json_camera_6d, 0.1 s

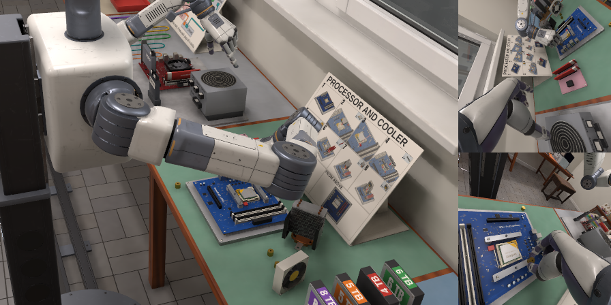R 71 67 1622, -8 83 56, -90 -31 32, 2, tips 14 34 124, 19 57 126, 7 45 63, -10 43 56, -22 42 51. L -18 -287 1785, 17 66 73, -68 -46 57, 65, tips 15 7 124, 15 -101 125, 6 -44 74, -10 -40 66, -21 -39 60. Camera 1008, 8 -82 -56
{"right": {"position": [0.071, 0.067, 1.622], "rotation": [-0.438, 0.472, -0.765, -0.895, -0.309, 0.322], "gripper": 0.002, "thumb": [0.014, 0.034, 0.124], "index": [0.019, 0.057, 0.126], "middle": [0.007, 0.045, 0.063], "ring": [-0.010, 0.043, 0.056], "little": [-0.022, 0.042, 0.051]}, "left": {"position": [-0.018, -0.287, 1.785], "rotation": [-0.712, 0.594, -0.375, -0.683, -0.458, 0.570], "gripper": 0.065, "thumb": [0.015, 0.007, 0.124], "index": [0.015, -0.101, 0.125], "middle": [0.006, -0.044, 0.074], "ring": [-0.010, -0.040, 0.066], "little": [-0.021, -0.039, 0.060]}}

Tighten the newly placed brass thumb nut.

{"right": {"position": [0.070, 0.068, 1.621], "rotation": [-0.437, 0.472, -0.766, -0.896, -0.307, 0.322], "gripper": 0.003, "thumb": [0.014, 0.032, 0.124], "index": [0.019, 0.059, 0.126], "middle": [0.007, 0.045, 0.063], "ring": [-0.011, 0.042, 0.056], "little": [-0.022, 0.042, 0.051]}, "left": {"position": [-0.018, -0.287, 1.785], "rotation": [-0.711, 0.595, -0.375, -0.683, -0.458, 0.569], "gripper": 0.064, "thumb": [0.015, 0.007, 0.124], "index": [0.015, -0.101, 0.125], "middle": [0.006, -0.044, 0.074], "ring": [-0.010, -0.040, 0.066], "little": [-0.021, -0.039, 0.060]}}
